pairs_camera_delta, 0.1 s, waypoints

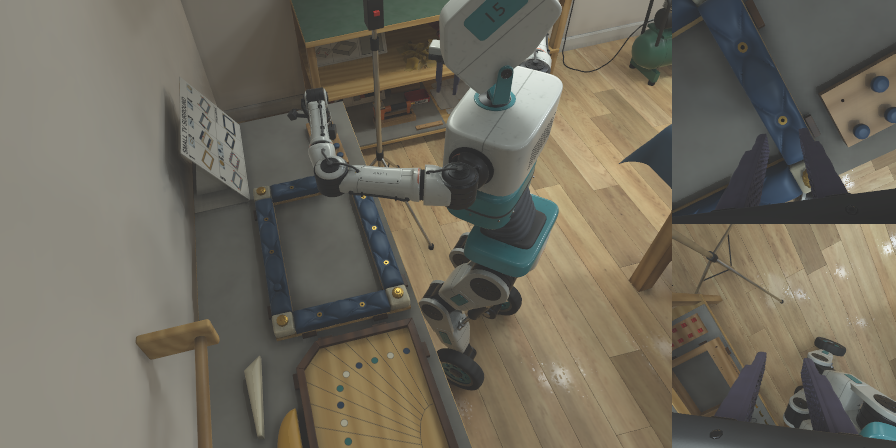R 380 -461 1727, 10 64 76, 92 24 -32, 44. L -30 -194 1653, 11 64 76, 13 -77 63, 38. Base. Camera 1242, -10 -64 -76

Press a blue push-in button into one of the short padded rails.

R: position x=+1 y=+0 z=+0 rotation rx=+0.0 ry=-0.1 rz=+0.0 | L: position x=+13 y=-23 z=+22 rotation rx=-0.1 ry=-3.8 rz=-4.1 | base forward=+0 left=+0 turn_left=+0.0
